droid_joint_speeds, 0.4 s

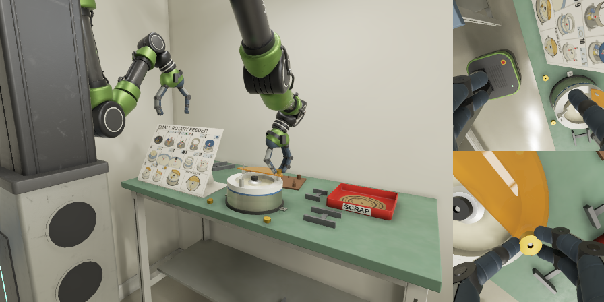R joints -11 41 39 25 -107 45, 630 -78 136, 5 -4 -100, 84 -54 6, 14, tips 0 -16 145, 12 15 146, -12 16 146. L joints 15 2 136 23 -103 156, 447 275 353, 0 0 -100, 93 -37 0, 88, tips 0 53 145, 12 -52 147, -12 -52 147. Torso joints 826. Base. Camera -271 -496 409, 79 58 -20, 59 -81 -1

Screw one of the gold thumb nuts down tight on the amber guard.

[0.03, -0.44, 0.75, 0.25, 0.90, 1.85, 1.00, 0.000, 0.000, 0.000, 0.000, 0.000, 0.000, 0.000, 0.000, 0.000, 0.00, 0.00, 0.00, 0.00, 0.00, 0.00, 0.29, 0.000, 0.000, 0.000, 0.000, 0.000, 0.000, 0.000, 0.000, 0.000, 0.000, 0.000, 0.000, 0.000]
